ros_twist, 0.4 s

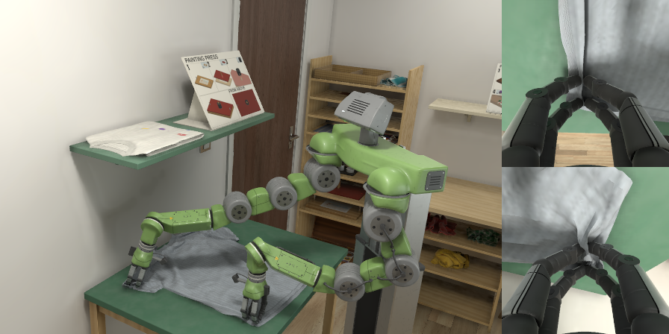R 766 -312 823, 29 -10 -95, 32 95 0, 0, tips 18 -6 148, 18 9 149, -18 5 147, -18 -5 147. L 399 3 818, 1 0 -100, -76 -65 -1, 1, tips 18 4 147, 18 -13 148, -18 -10 148, -18 7 148. Base. Camera 930 1318 1854, -33 -89 -33, -94 33 5

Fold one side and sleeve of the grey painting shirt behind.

right_twist: {linear: {x: 0.000, y: 0.000, z: 0.006}, angular: {x: 0.00, y: 0.00, z: 0.00}}
right_gripper: {position: 0.000}
right_thumb: {thumb_x: 0.000, thumb_y: 0.020, thumb_z: -0.020}
right_index: {index_x: 0.000, index_y: -0.022, index_z: -0.033}
right_middle: {middle_x: 0.000, middle_y: -0.022, middle_z: -0.030}
right_ring: {ring_x: 0.000, ring_y: 0.022, ring_z: -0.033}
left_twist: {linear: {x: 0.000, y: 0.003, z: 0.004}, angular: {x: 0.00, y: 0.00, z: 0.00}}
left_gripper: {position: 0.001}
left_thumb: {thumb_x: 0.000, thumb_y: -0.072, thumb_z: -0.055}
left_index: {index_x: 0.000, index_y: 0.101, index_z: -0.079}
left_middle: {middle_x: 0.000, middle_y: 0.102, middle_z: -0.083}
left_ring: {ring_x: 0.000, ring_y: -0.102, ring_z: -0.086}
cmd_vel: {linear: {x: 0.000, y: 0.000}, angular: {z: 0.000}}
